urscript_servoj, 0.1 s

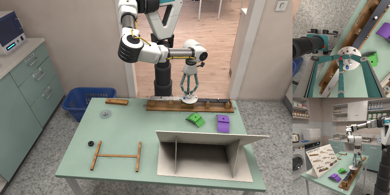R joints 79 21 -106 110 -108 75 -61, 331 26 96, 0 0 -100, 90 -43 0, 7, tips 0 -12 199, 7 4 199, -9 4 199. Torso joints 500. Base. Camera 1171 -495 877, -74 22 -64, 34 94 -7
servoj([1.3771, 0.3634, -1.8570, 1.9246, -1.8776, 1.3107, -1.0651])
rq_move(245)
set_thumb([0.000, -0.012, 0.199])
set_index([0.007, 0.004, 0.199])
set_middle([-0.009, 0.004, 0.199])
set_torso([0.500])
set_base([0.000, 0.000, 0.0000])

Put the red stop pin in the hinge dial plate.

servoj([1.3714, 0.3624, -1.8607, 1.9193, -1.8834, 1.3062, -1.0668])
rq_move(255)
set_thumb([0.000, -0.004, 0.196])
set_index([-0.002, -0.003, 0.195])
set_middle([0.000, -0.002, 0.195])
